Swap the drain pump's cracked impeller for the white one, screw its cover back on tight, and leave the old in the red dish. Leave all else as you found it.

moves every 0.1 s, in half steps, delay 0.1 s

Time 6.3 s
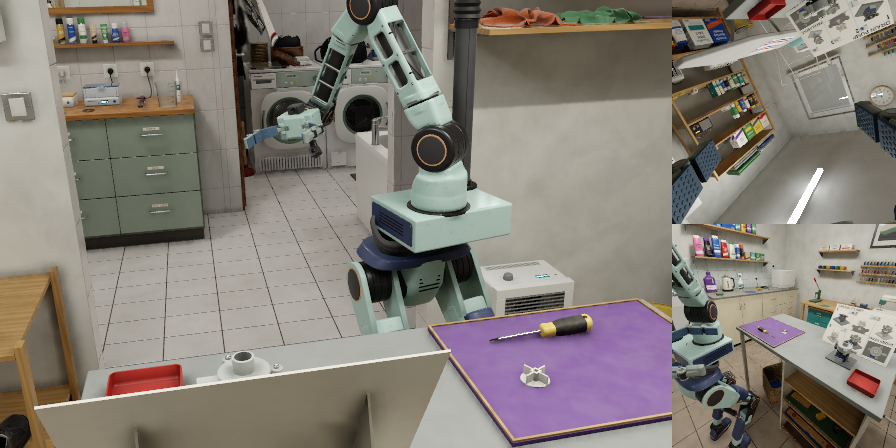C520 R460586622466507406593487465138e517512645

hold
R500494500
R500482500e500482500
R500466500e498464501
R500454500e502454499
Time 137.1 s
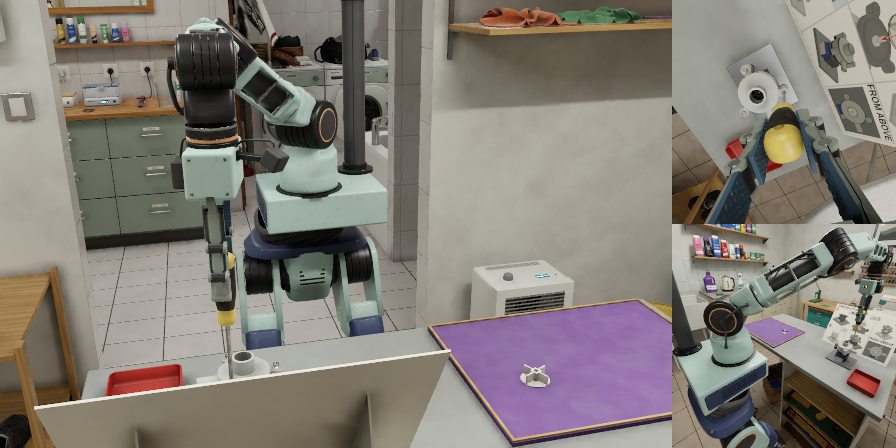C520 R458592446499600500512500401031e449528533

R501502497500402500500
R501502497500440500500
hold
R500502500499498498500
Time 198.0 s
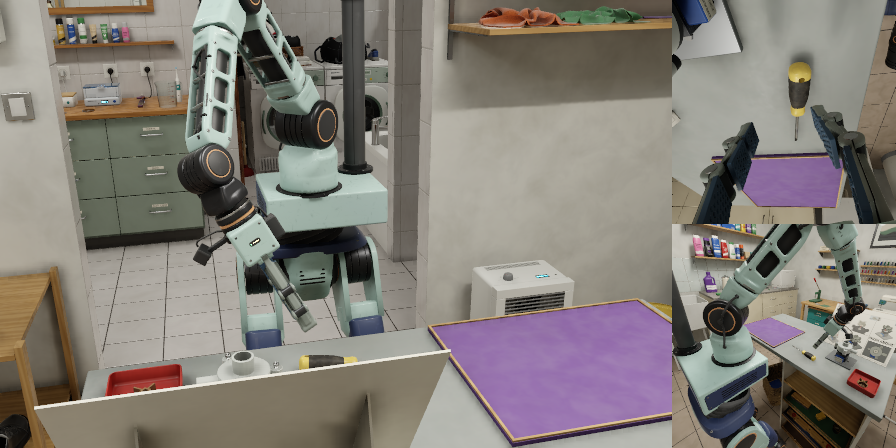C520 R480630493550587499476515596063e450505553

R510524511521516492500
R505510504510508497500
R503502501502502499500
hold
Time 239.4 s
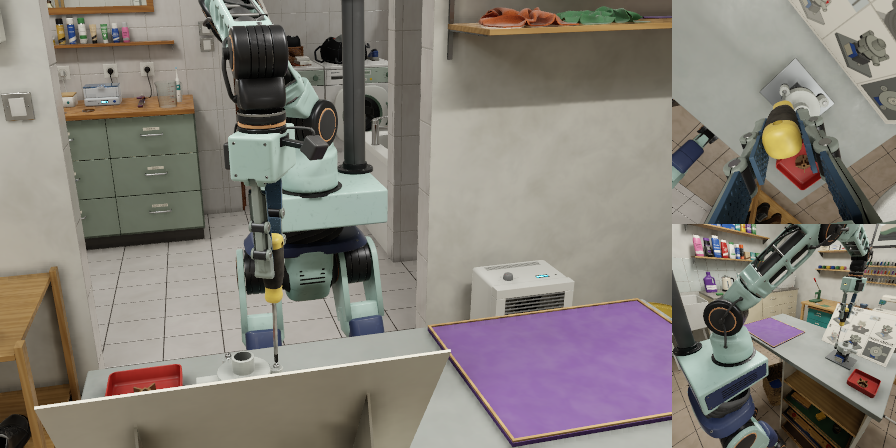C520 R472591461500600500484500401031e452511545

R499500498500398500500
R500500500500404500500e478518496
R500508500500440500500
R498516501
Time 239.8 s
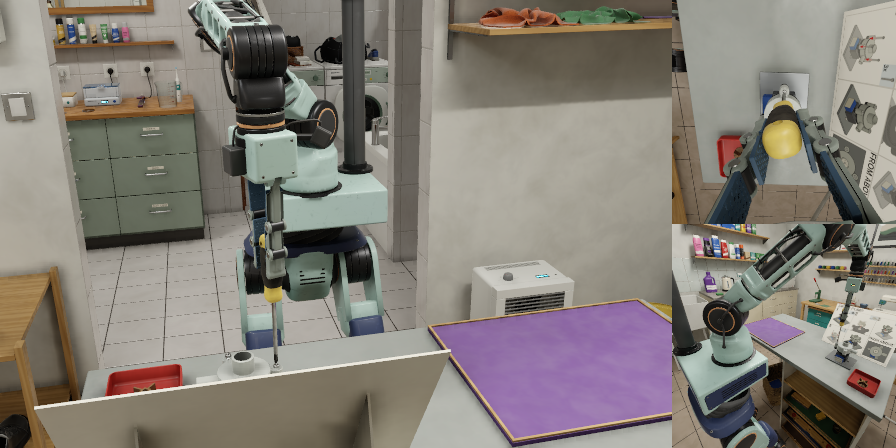C520 R472591460500600500557500418031e447514544

hold
R500506500500500500500
R500506500
hold
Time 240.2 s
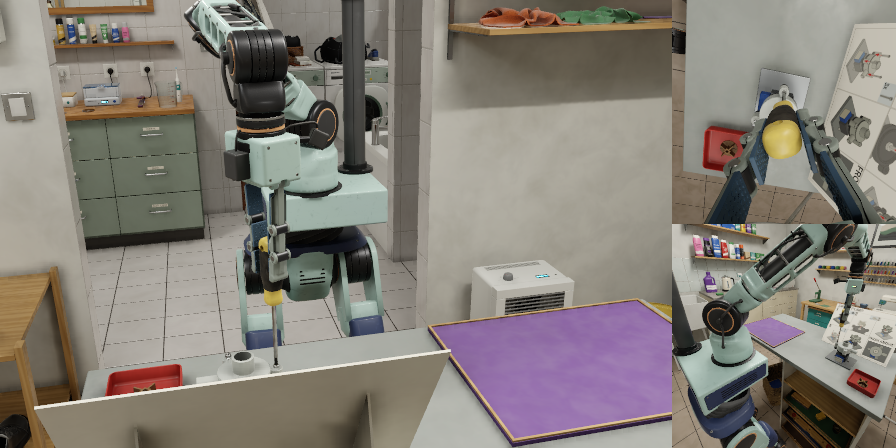C520 R471593460500600500564500423031e446515544

R500506500500508500500
R500506500500544500500
R503506501500584500500
R503508501501602502500
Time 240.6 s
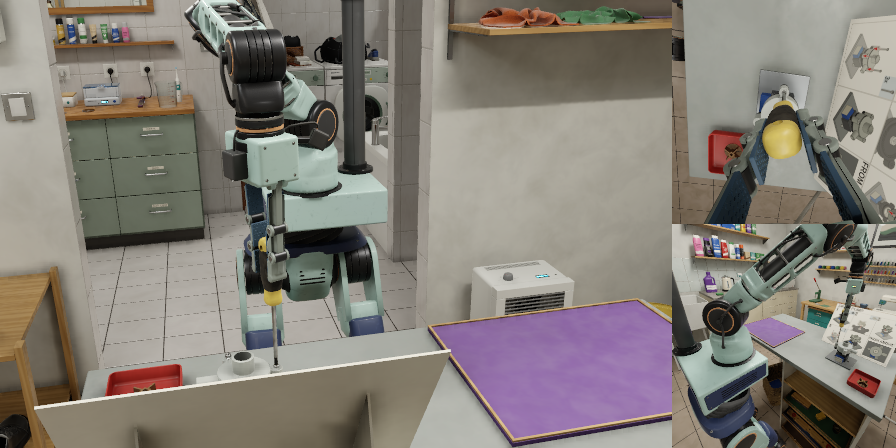C520 R471593461500600500553500415031e447514545

R503508501501606502500
R502508499500608500500e519490502
R500508500500608500500
R502508499500608500500
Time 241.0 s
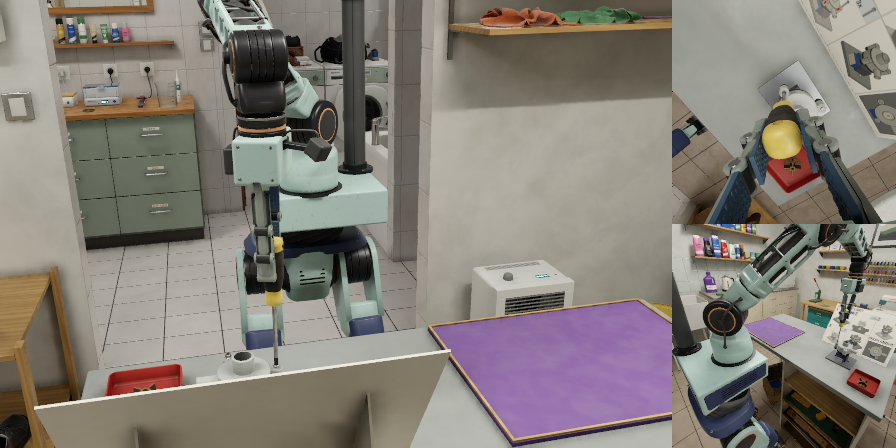C520 R472592461500600500478500402031e452511545

R502508499500606500500
R502508499500608500500
R502508499500606500500
R502508499500606500500e518494500
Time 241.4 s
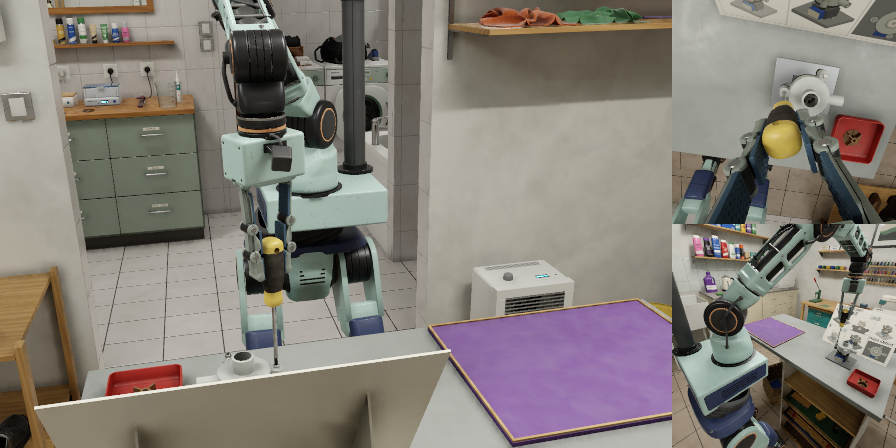C520 R472592461500600500415500448031e458508546

R502508499500608500500
R501508497500608500500
R501508497500608500500
R502508499500606500500
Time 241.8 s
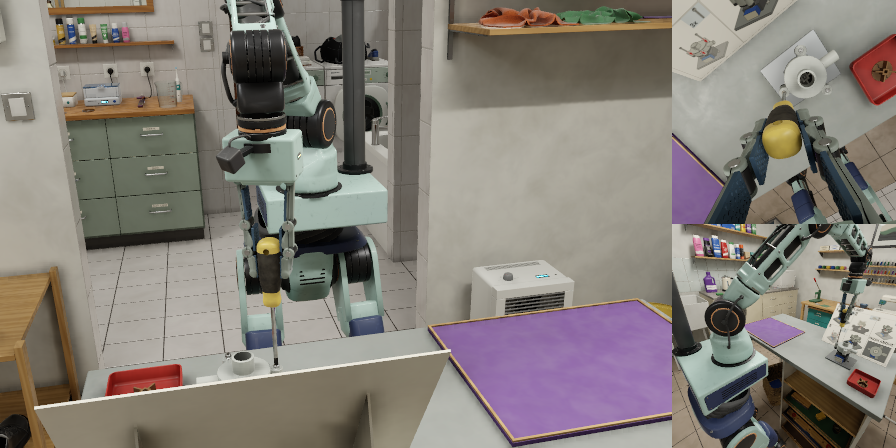C520 R472592461500600500403500525031e462507546

R500508500500606500500
R499508498500606500500
R501508497501608502500e519498497
R501508497501608502500
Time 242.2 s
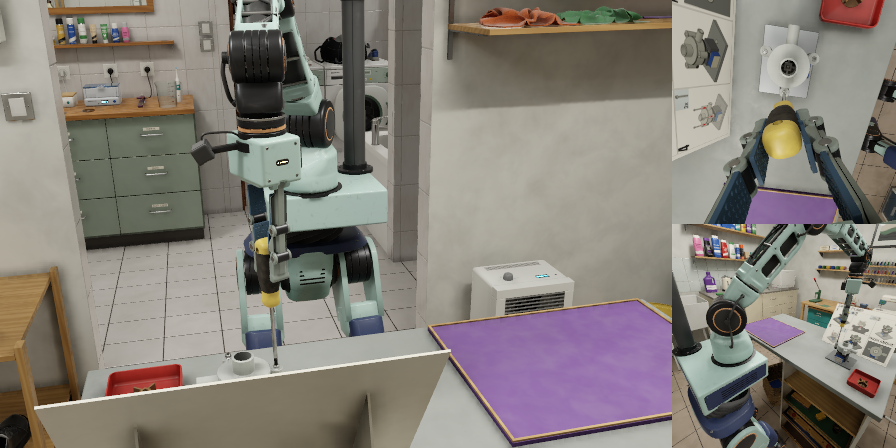C520 R472592460501600500450501586031e467505546

R499508498500608500500
R497508499500608500500
R499508498501608502500
R500508500501606502500
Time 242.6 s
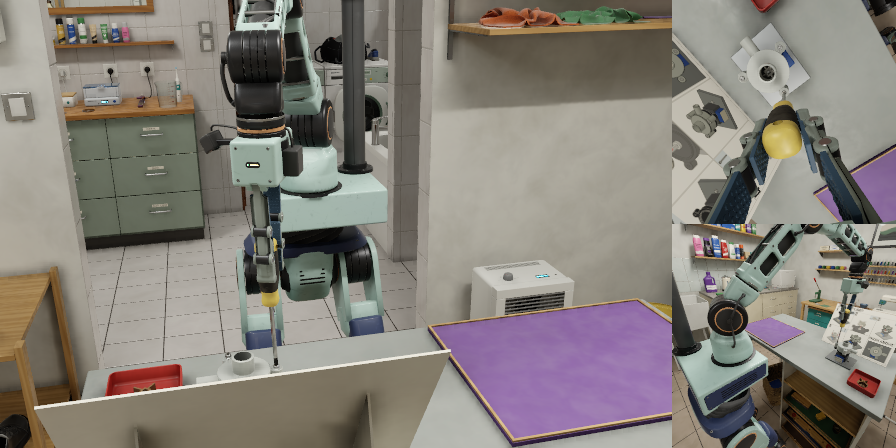C520 R472592460501600500527500596031e472505546

R498508501501598502500
R498500501
R500494500501500502500
R500492500500450500500e483500502
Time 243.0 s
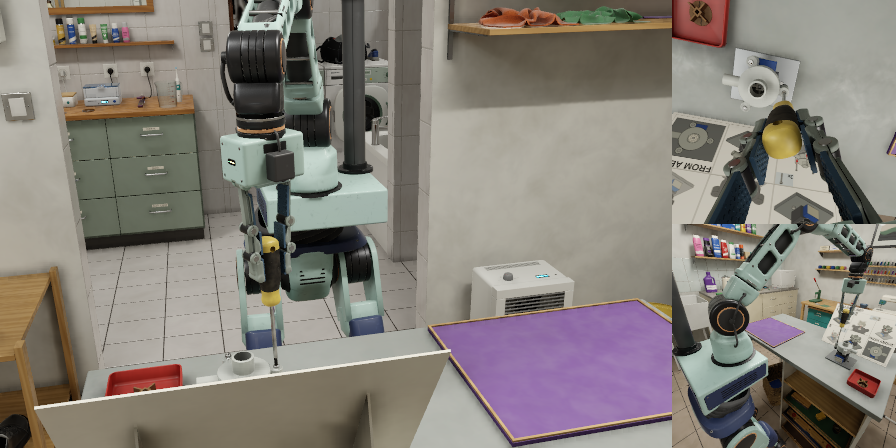C520 R472592460500600500578500563031e476504546

R498492501500416500500
R500498500500402500500
R502500499500398500500
R501500502500398500500
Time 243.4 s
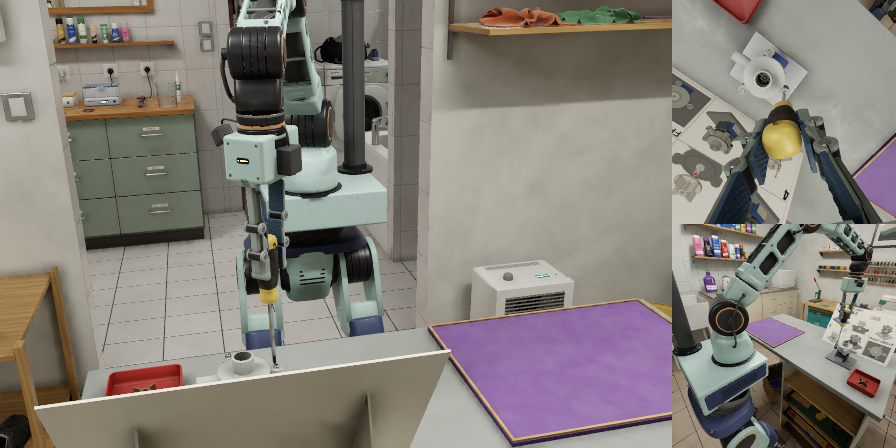C520 R472591460500600500534500594031e472505546

R501498502502396499500
R500498500502398499500
R500500500500398500500e473504500
R501500502499398498500
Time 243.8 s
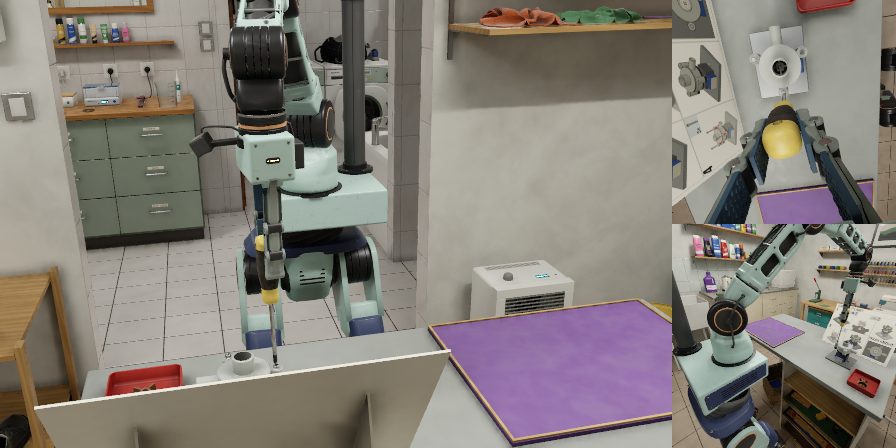C520 R472591460500600500458500591031e469505546

R501500502499398498500
R500500500502398499500
R500500500500398500500
R500500500500398500500
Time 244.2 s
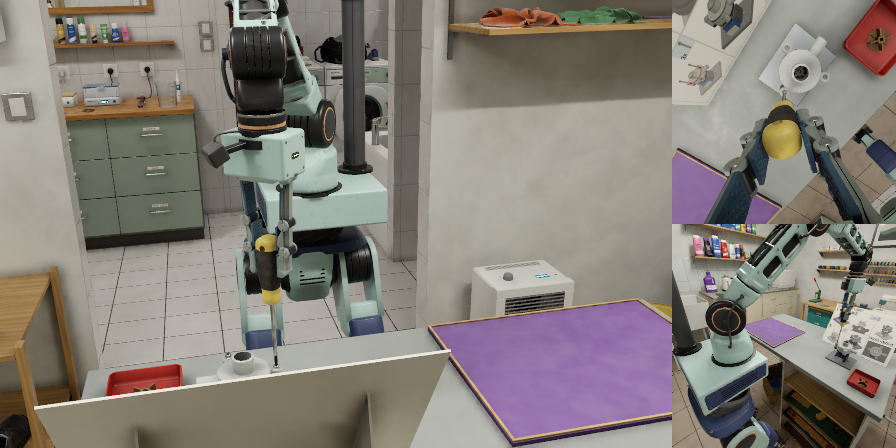C520 R472591461500600500406500535031e463506546

R499498503500398500500
R498500501500398500500e472510498
R498500501500398500500
R498500501500400500500
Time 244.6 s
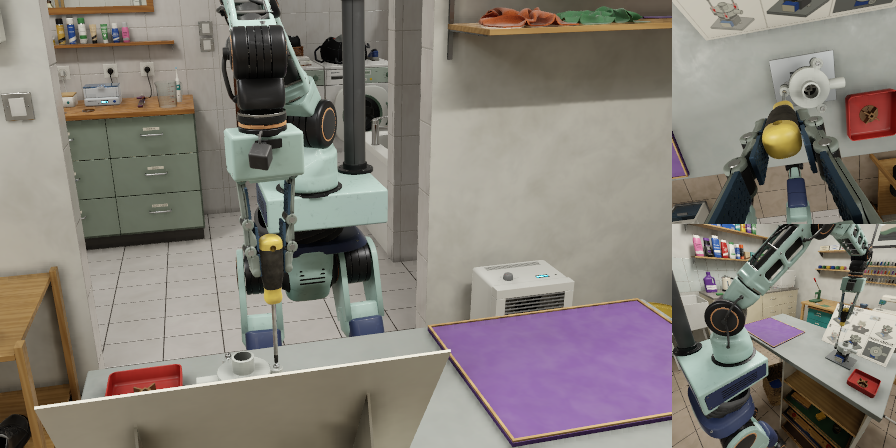C520 R472591461500600500409500459031e458508546

R500500500500396500500
R500500500500396500500
R499498498500398500500
R500500500500398500500e473516496
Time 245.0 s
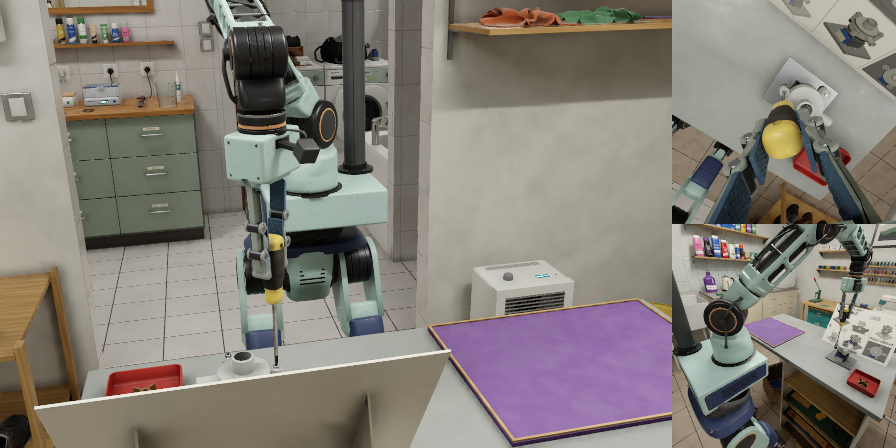C520 R472591461500600500464500407031e454510546

R500500500500398500500
R497500499500400500500
R499500498500404500500
R502508499499442498500
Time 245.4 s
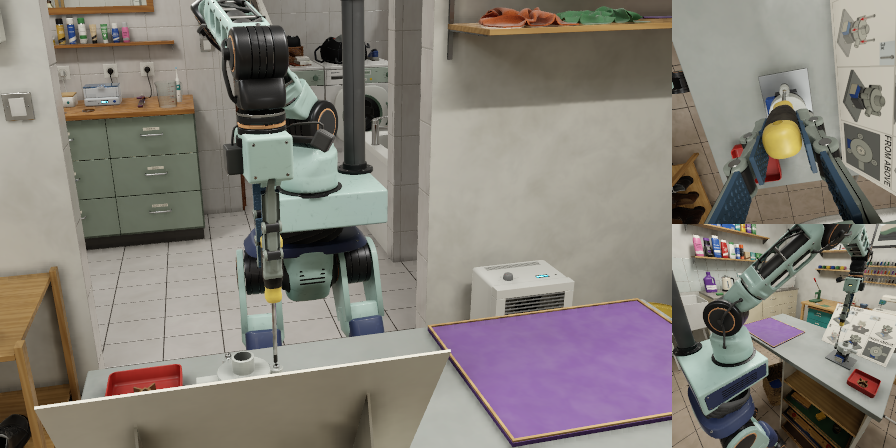C520 R471591461499600500540500408031e449513545

R500514500500480500500
R500510500
R500506500500500500500
hold
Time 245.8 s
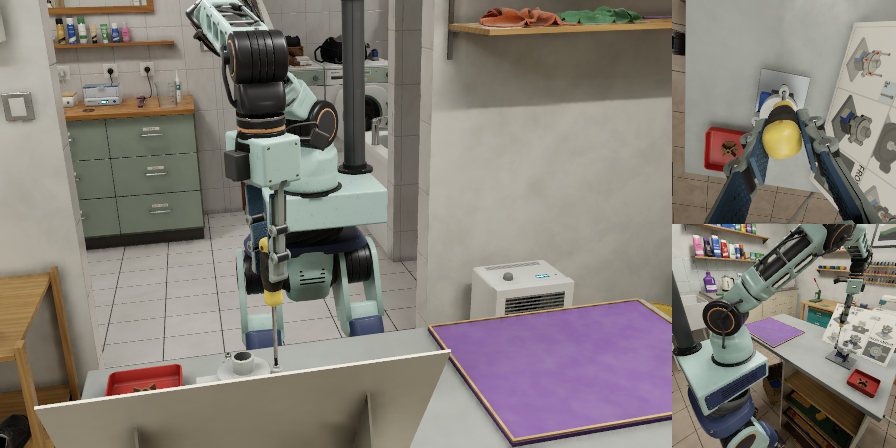C520 R472593460500600500562500422031e447514544

hold
R500506500500544500500
R501506502500588500500
R503506501500604500500e519488502
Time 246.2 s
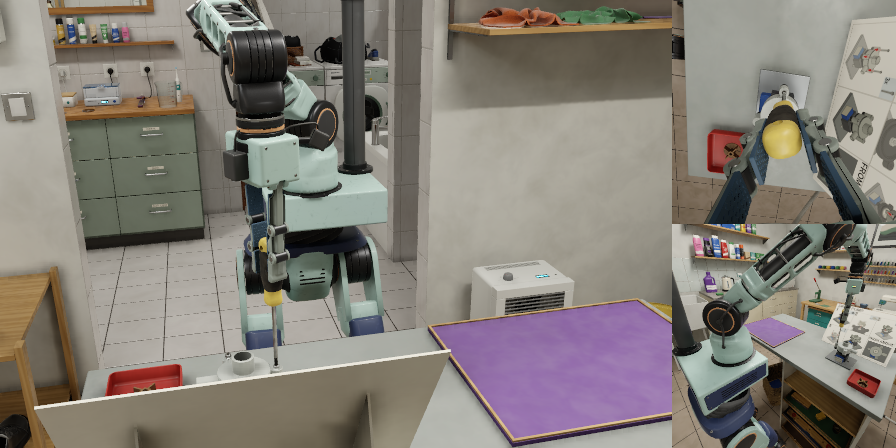C520 R471593461500600500552500415031e448514545

R503506501501604502500
R502508499502606499500
R502508499502606499500
R502508499500606500500
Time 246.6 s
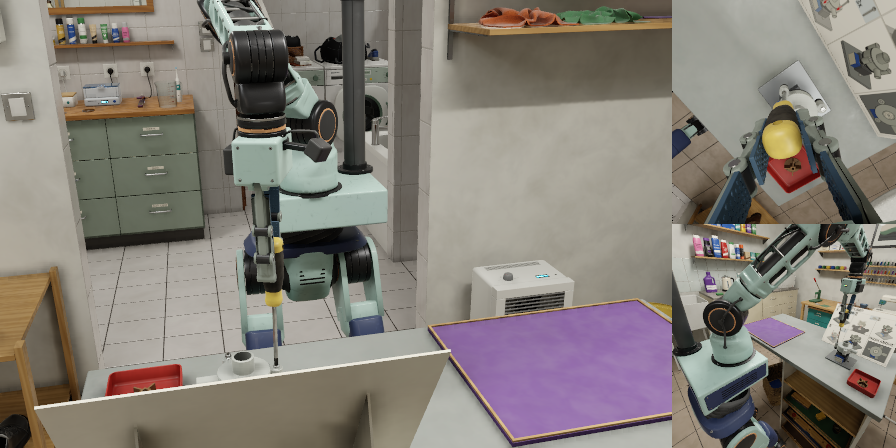C520 R472593461500600500478500402031e452511545

R503508501500604500500
R502508499500606500500e519492502
R502508499500606500500e518492500
R502508499500606500500e521492501
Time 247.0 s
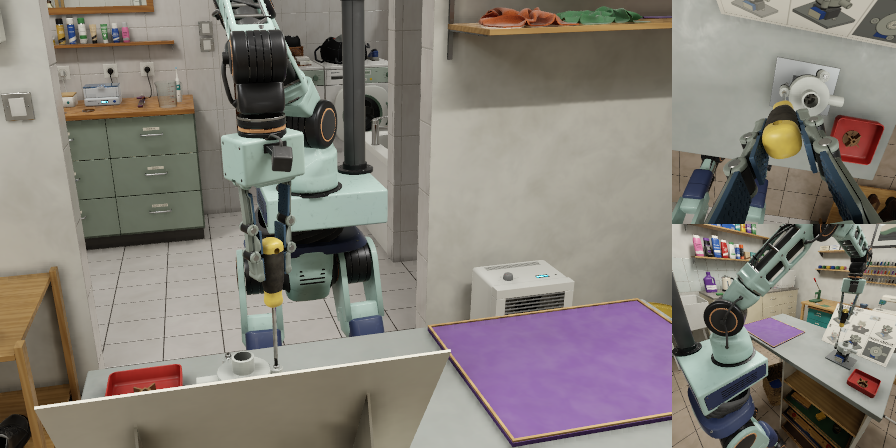C520 R472593461500600500415500447031e458508546

R502508499500606500500e521492501
R502508499500604500500
R501508497500604500500
R501508497500604500500
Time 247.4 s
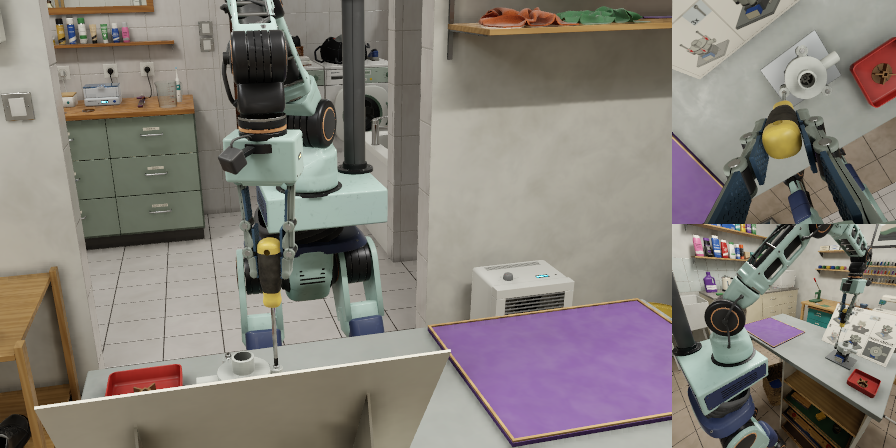C520 R472593461500600500402500522031e462506546

R499508498500606500500
R500508500500606500500
R500508500500604500500
R501508497501604502500e517500498
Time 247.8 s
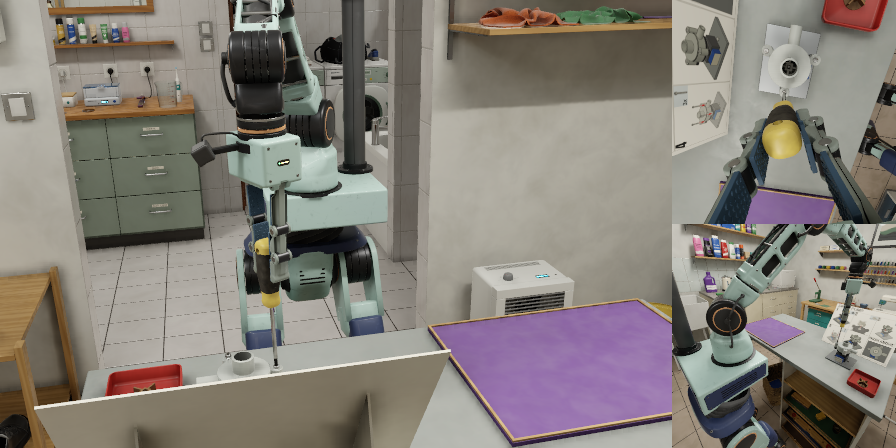C520 R472593460501600500446501584031e467505546

R501508497501602502500
R499508498500586500500
R498508501500568500500
R500508500500562500500
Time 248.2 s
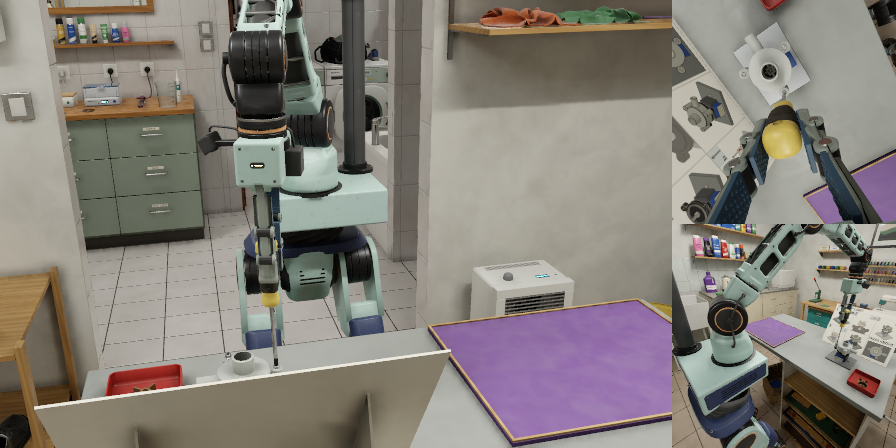C520 R472593460500600500514500599031e471505546

R499508498501560502500
R499508498501558502500
R497508499500558500500
R498508501500560500500
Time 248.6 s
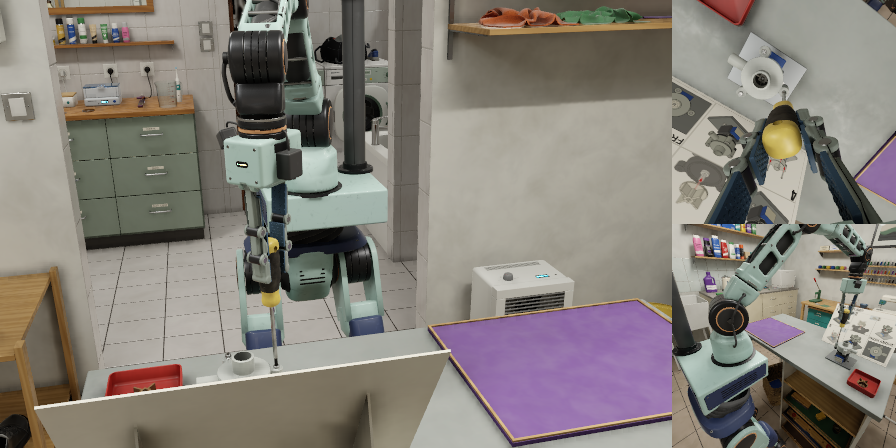C520 R472593460500600500554500584031e474505546

R498508501500560500500
R500508500501560502500
R500508500501556502500
R500506500501534502500
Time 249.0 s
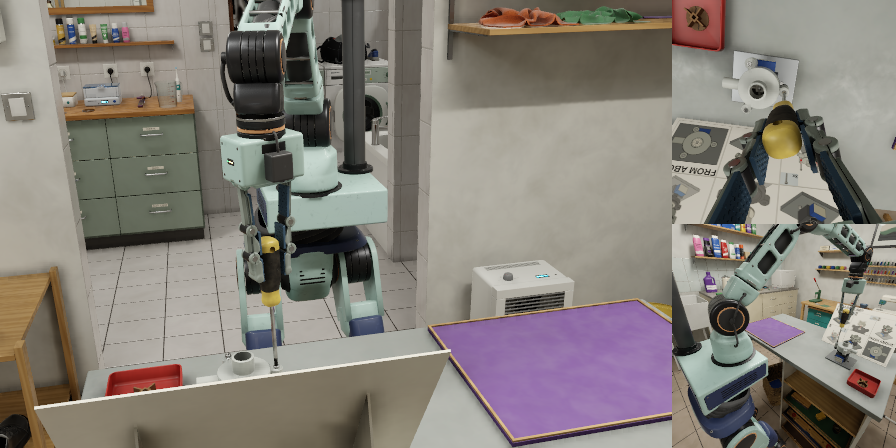C520 R472593460500600499584500554031e476504546

R498502501500512500500
R498500501500500500500
R498498501500496500500
R498494501500494500500
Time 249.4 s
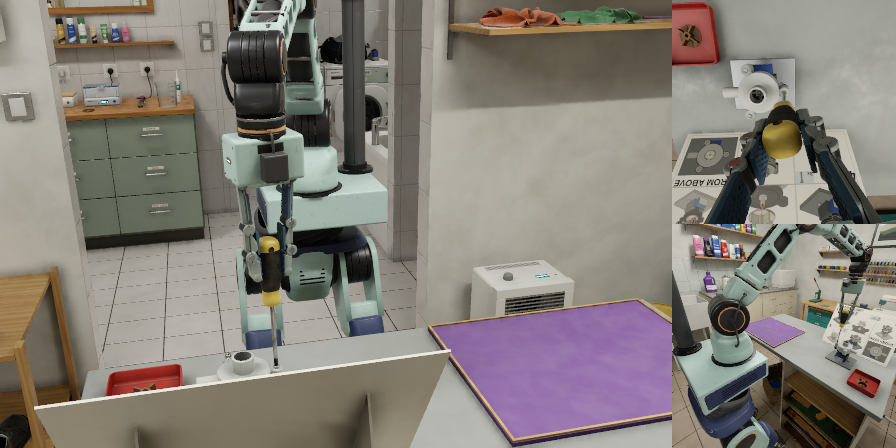C520 R472593460500600499590500544031e477504546

R500492500501486502500
R500492500501454502500e486502498
R502500499500416500500
R499500498500400500500
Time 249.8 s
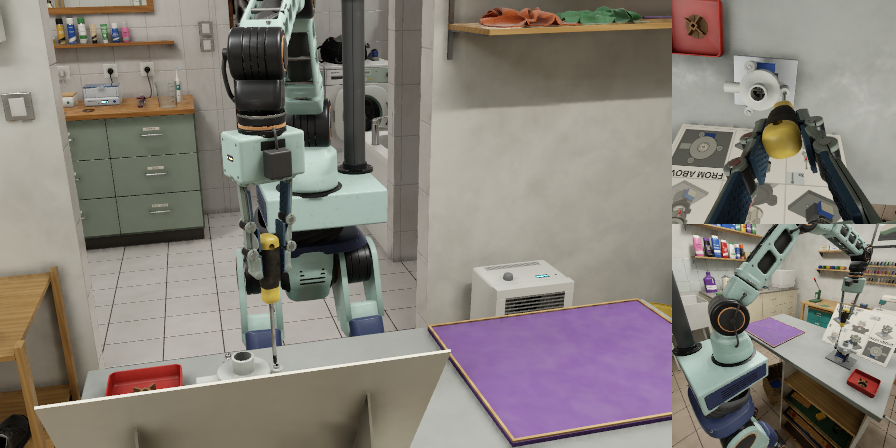C520 R472591460500600500580500559031e476504546

R500498500502398499500
R503498501502398499500
R500500500499398498500
R501500502499398498500
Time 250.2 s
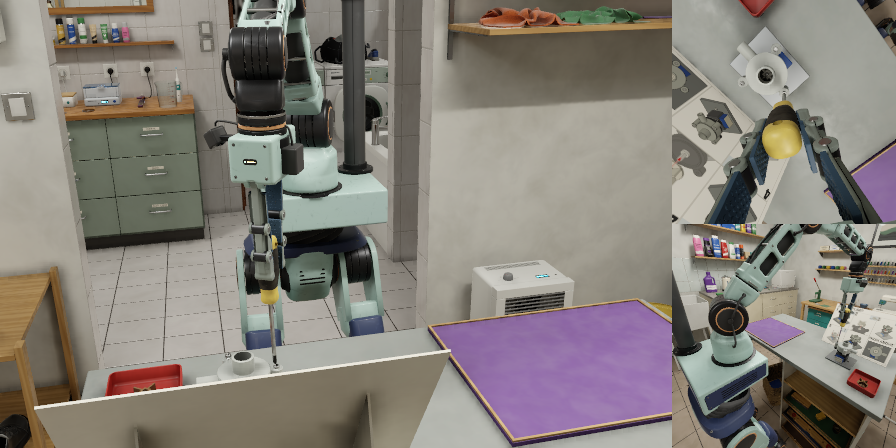C520 R472591460500600500517500599031e472505546

R501498502500398500500e475504499
R501500502500396500500
R500500500502398499500
R500500500502398499500
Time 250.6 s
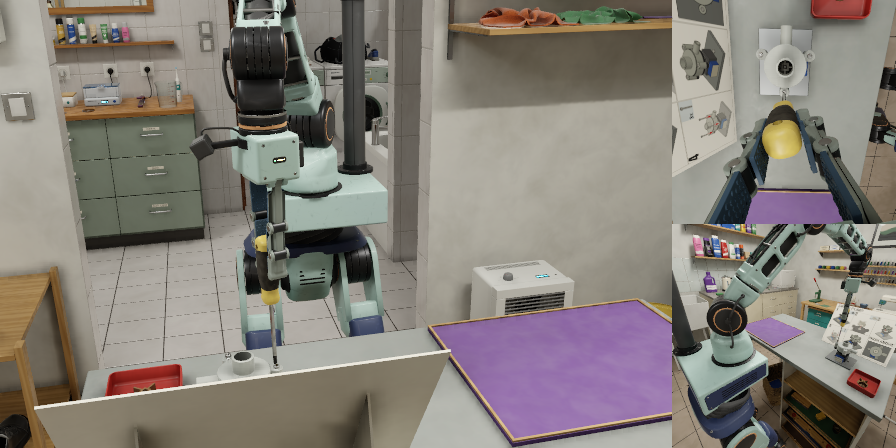C520 R472591460500600500443500582031e467505547

R500500500500398500500
R501500502499398498500
R501500502499398498500
R498500501500396500500e472508498
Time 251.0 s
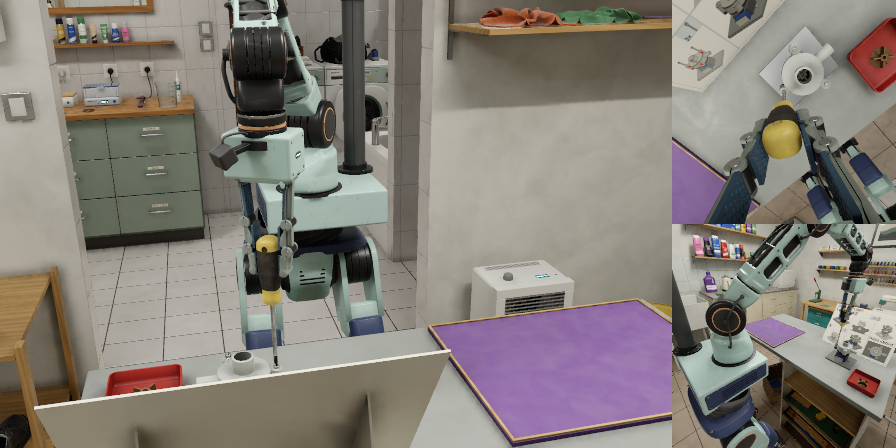C520 R472591461500600500402500519031e463506546

R498500501500396500500
R498500501500398500500
R500498500500398500500
R500498500500396500500
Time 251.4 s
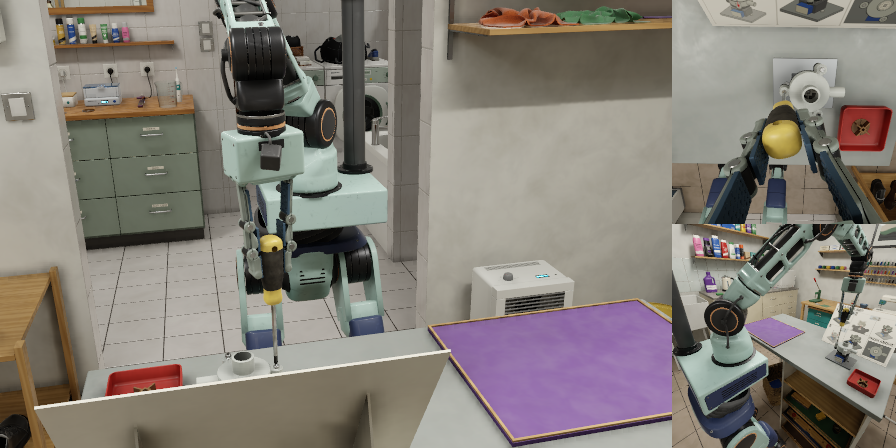C520 R472592461500600500417500444031e458508546

R497500499500398500500
R498500501500398500500e472514498
R500500500500398500500
R499500498500398500500
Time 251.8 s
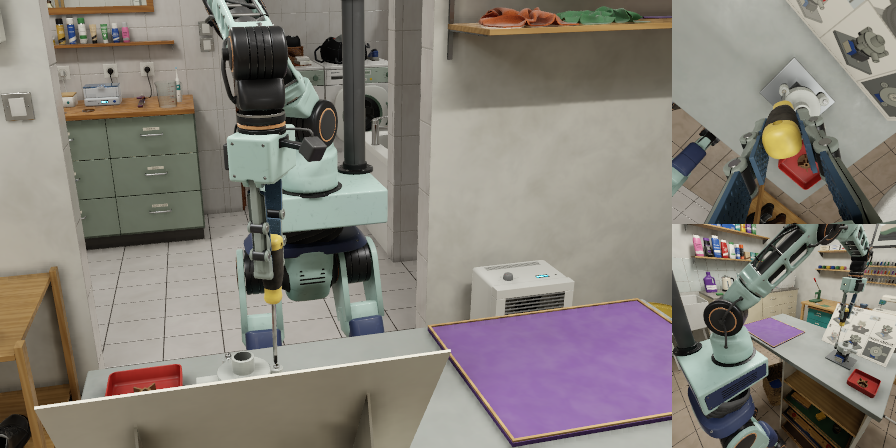C520 R472591461500600500481500402031e453510545

R499500498499404498500
R500508500499442498500
R500514500500480500500
R500512500
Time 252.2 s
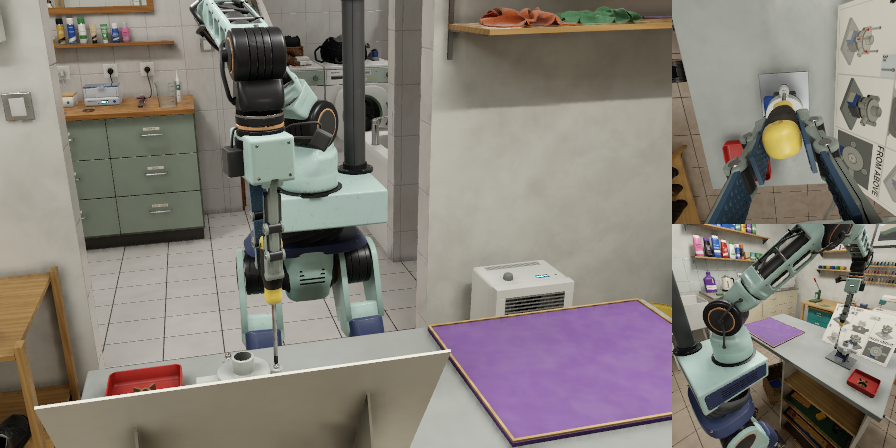C520 R471592461500600500543500410031e449513545

R500506500
hold
hold
R500506500500524500500
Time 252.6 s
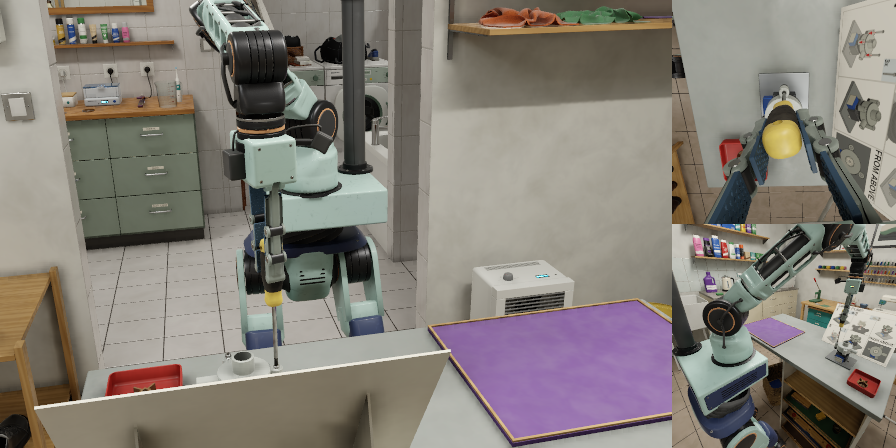C520 R472593460500600500545500411031e449513545

R500506500500550500500
R501506502500560500500
R502506499500560500500
R502506499500548500500
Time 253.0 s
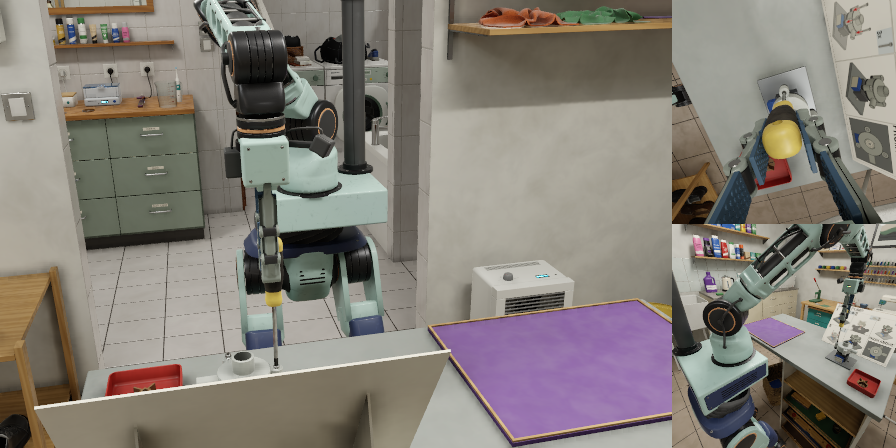C520 R472593461500600500515500401031e451512545

R500506500500534500500e500500500
R499500498500490500500
hold
hold
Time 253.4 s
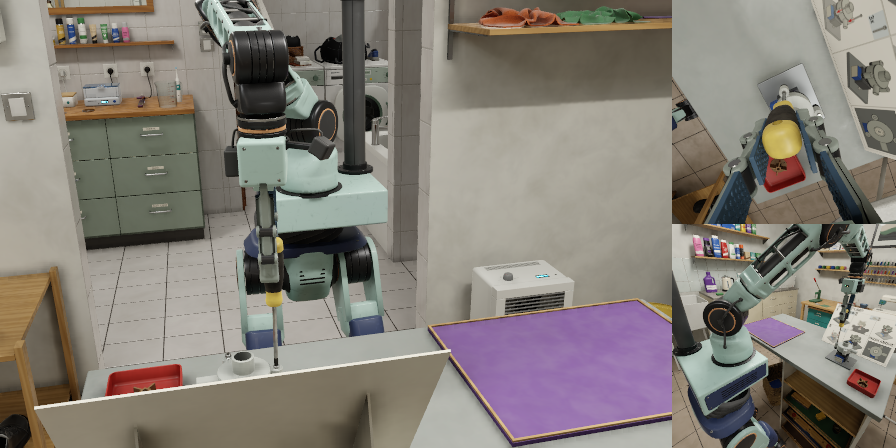C520 R472593460500600500508500400031e451512545

hold
hold
R500492500
R498480501500496500500
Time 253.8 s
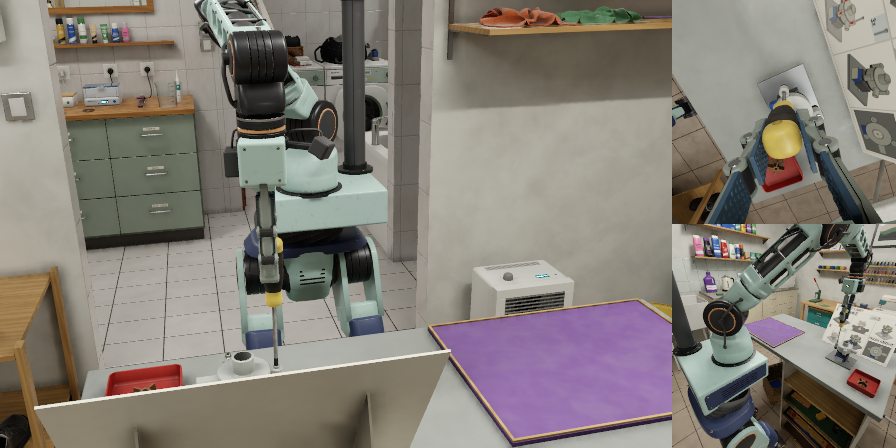C520 R472593460500600500508500400031e451512545

R489464501500472500500
R479456502500448500500
R462464504500430500500
R448476504500420500500
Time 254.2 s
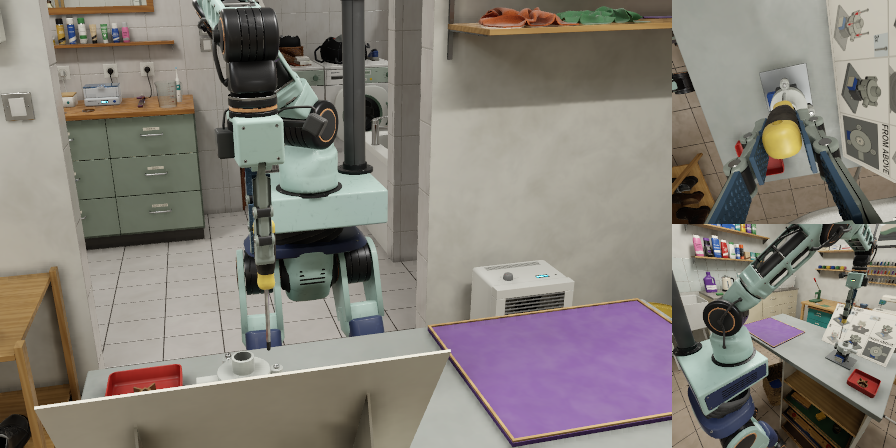C520 R468585461500600500534500406031e450511546

R444488504500420500500
R446498505500426500500
R462502504500446500500
R479506502500466500500
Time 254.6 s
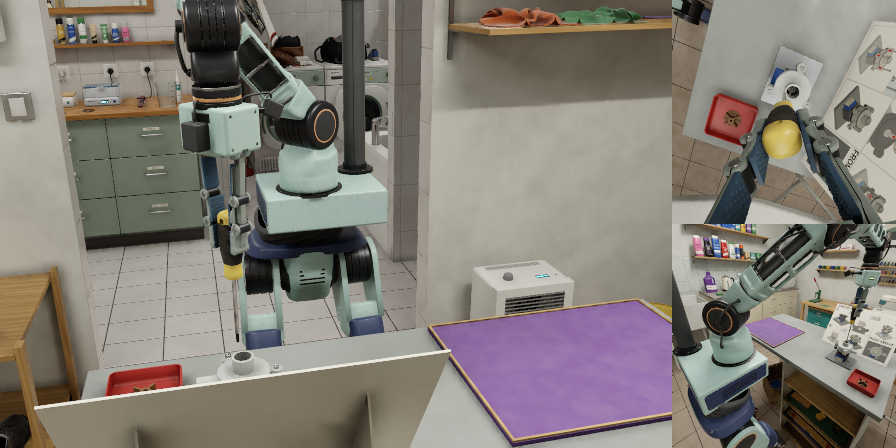C520 R457583462500600500580500440031e443513549

R491504500500484500500
hold
hold
R500500500
hold
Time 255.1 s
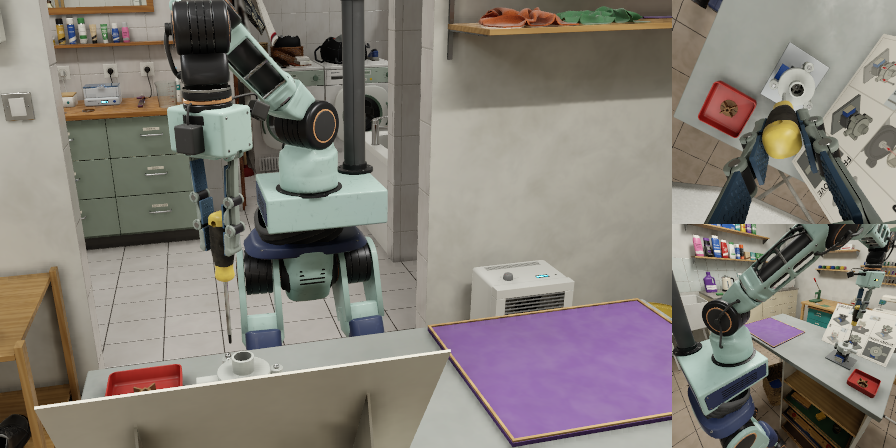C520 R455584462500600500586500448031e441514549

R497504508500498500500
R495510516
R491520522500500500500
R489528526
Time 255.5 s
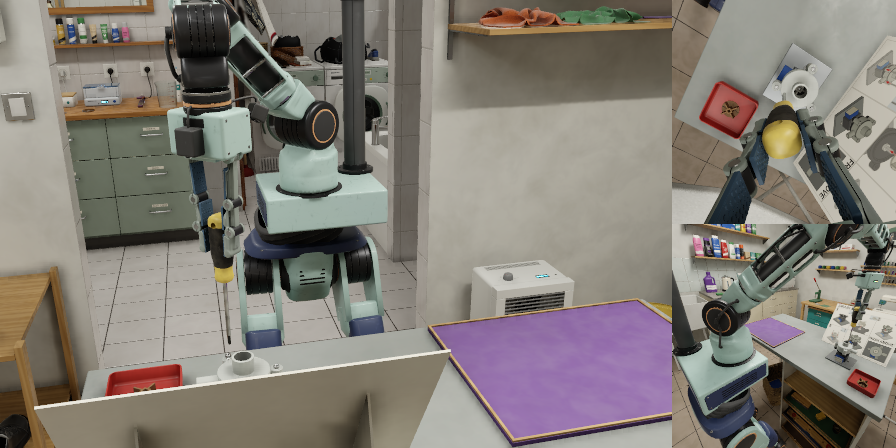C520 R454585464500600500586500449031e440513551

R491528518
R496524506
R502518499
R502512499500508500500
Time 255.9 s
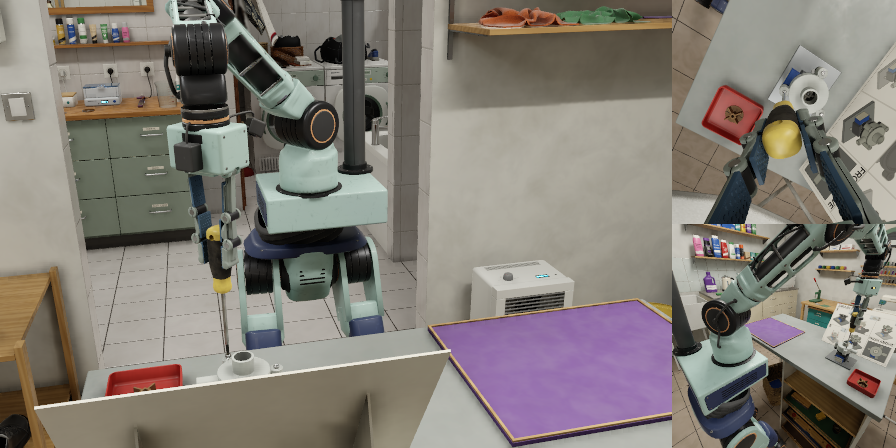C520 R452591467500600500586500449031e437512554

R501506502500544500500
R501508502500582500500
R500508500500602500500e521486501
R500508500500606500500e521488501
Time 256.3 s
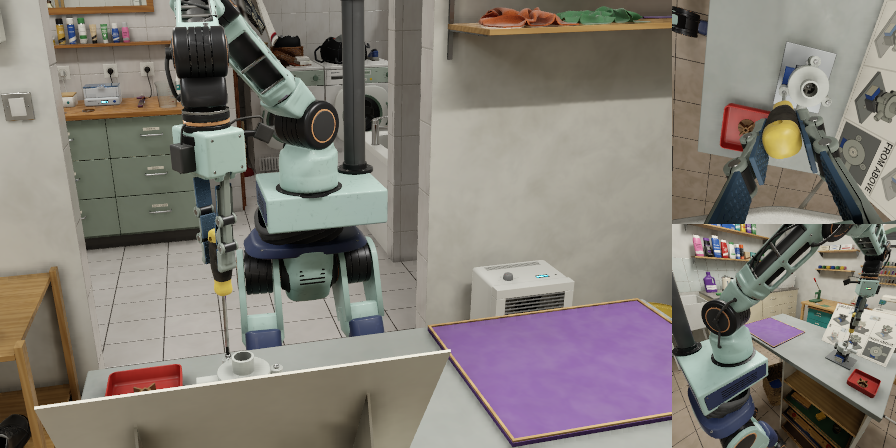C520 R453592468500600499558500418031e440510554

R500508500502606499500e524486499
R502508499500606500500e526486498
R503508501501606502500e526488498
R503508501500606500500
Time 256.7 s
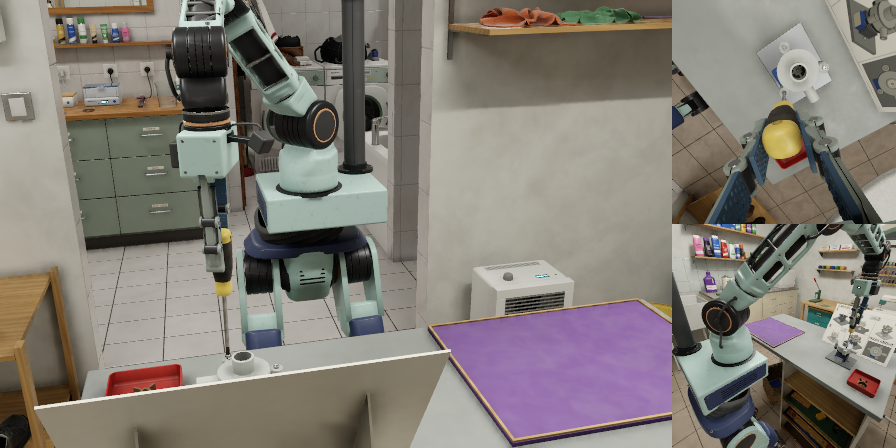C520 R453592468500600500482500402031e445507554

R500508500500606500500
R502508499502606499500
R502508499503604501500
R502506499501604502500
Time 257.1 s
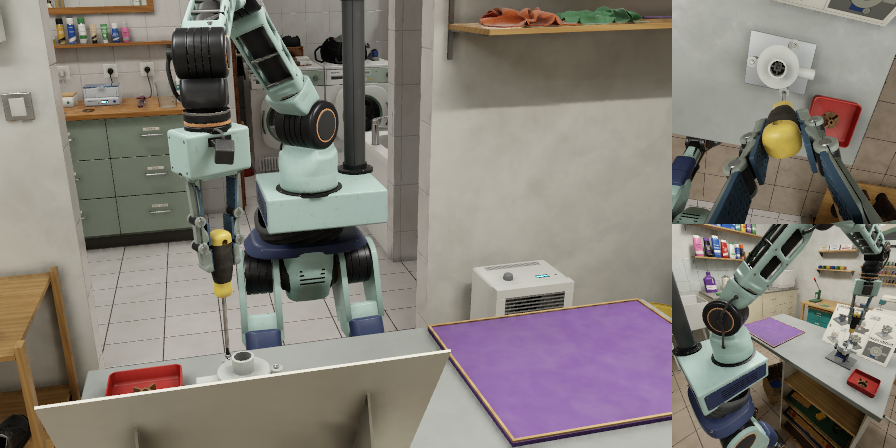C520 R453592468500600500417500444031e450505554

R501506502500606500500
R500506500500606500500e517496498
R502506499500606500500
R502506499503606501500
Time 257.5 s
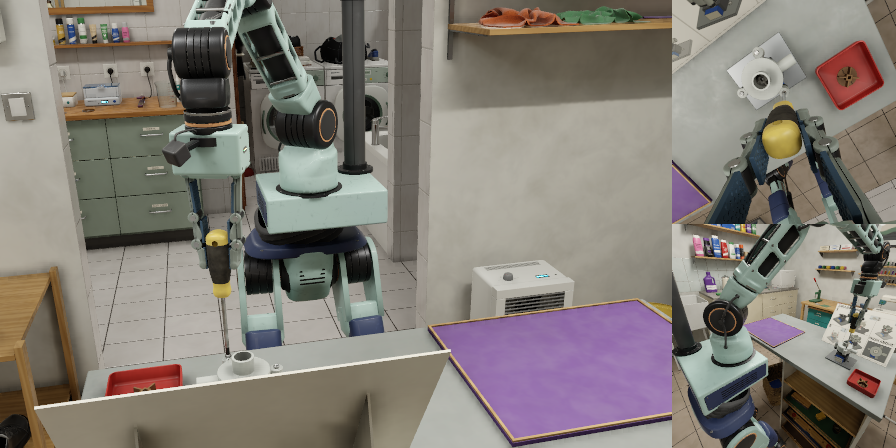C520 R453592468500600500402500520031e456503553

R502506499501604502500
R500506500500606500500
R498506501500606500500
R499506498502606499500
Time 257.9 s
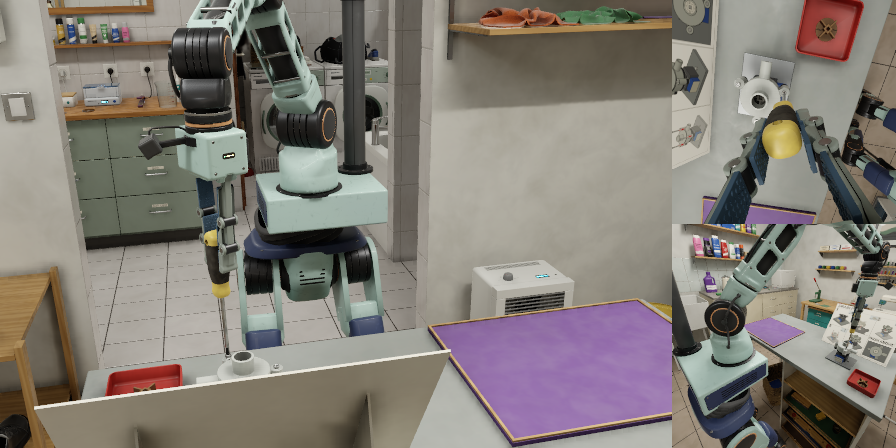C520 R453592467500600500446500584031e461502552

R499506498503606501500e515500495
R500506500501606502500
R500506500500604500500
R500506500500606500500
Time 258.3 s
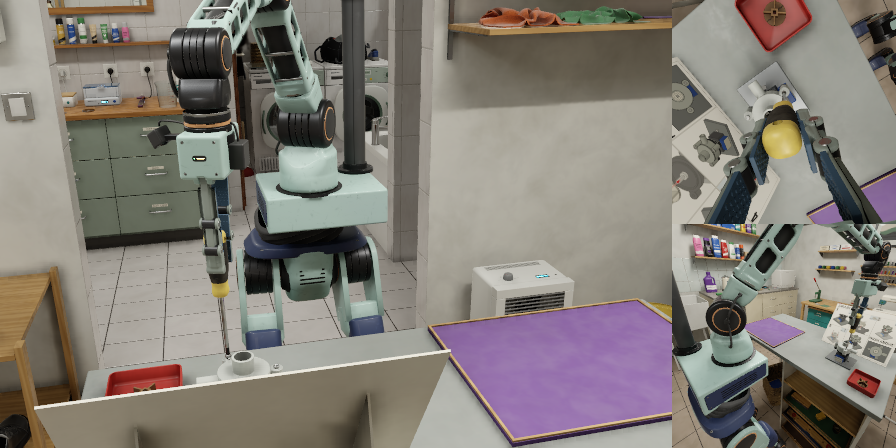C520 R453592467500600500521500598031e465501552

R500508500503606501500
R500508500503598501500
R500506500501562502500
R500506500500522500500
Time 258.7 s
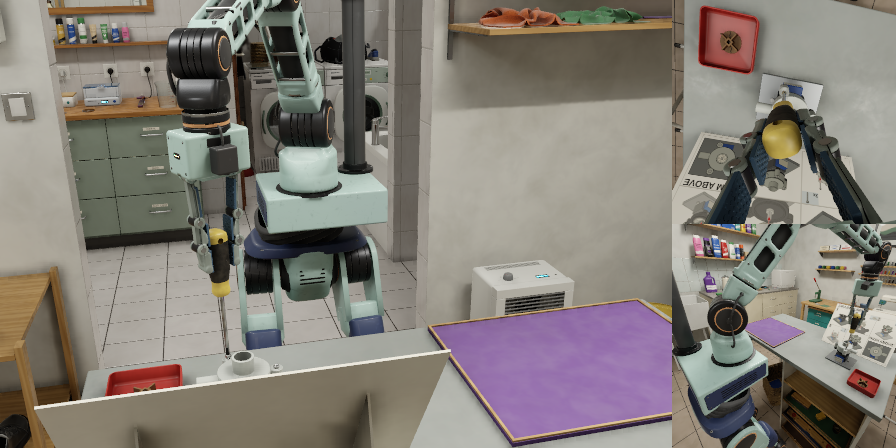C520 R453592467501600500581500558031e469501551

hold
hold
R500500500502490499500
R500492500501476502500
